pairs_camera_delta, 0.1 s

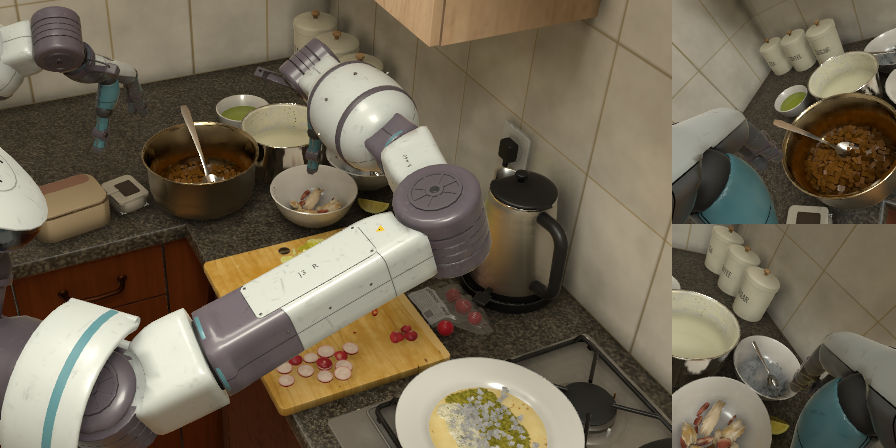R -9 -145 1770, -4 79 62, 50 -52 69, 79, tips 22 -10 153, 21 125 154, 8 55 93. L -405 -185 1757, -3 80 60, -34 56 -76, 119, tips 22 14 152, 30 -130 154, 6 -130 154. Camera 2054, 3 -80 -60

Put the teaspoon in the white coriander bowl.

R: position x=-8 y=+12 z=-16 rotation rx=-1.3 ry=-1.6 rz=-2.0 grip=+7 thumb thumb_x=+0 thumb_y=-4 thumb_z=-2 index index_x=+1 index_y=+5 index_z=-2 middle middle_x=+0 middle_y=+0 middle_z=+0 | L: position x=+0 y=+0 z=+1
